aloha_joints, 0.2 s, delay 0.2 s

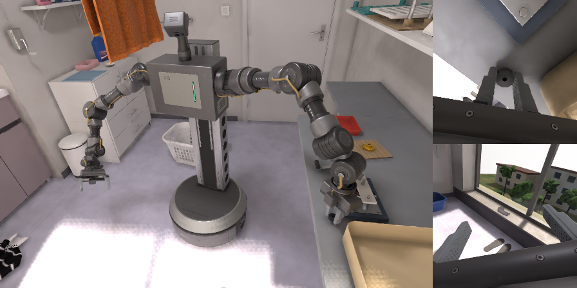R joints 35 56 -87 80 30 35 -142, 538 -303 707, 60 80 -7, 74 -53 41, 110. L joints -54 129 -12 64 -24 47 67, 450 735 845, 0 0 -100, 71 71 0, 25. Torso joints 632. Base. Camera 1077 644 1514, -74 -37 -56, -41 91 -7
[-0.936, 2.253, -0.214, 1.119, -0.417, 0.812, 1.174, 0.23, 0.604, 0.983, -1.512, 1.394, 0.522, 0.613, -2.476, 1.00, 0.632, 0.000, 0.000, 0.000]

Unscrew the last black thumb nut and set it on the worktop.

[-0.963, 2.247, -0.200, 1.122, -0.399, 0.786, 1.160, 0.00, 0.605, 0.982, -1.512, 1.395, 0.521, 0.612, -2.476, 1.00, 0.632, 0.000, 0.000, 0.000]
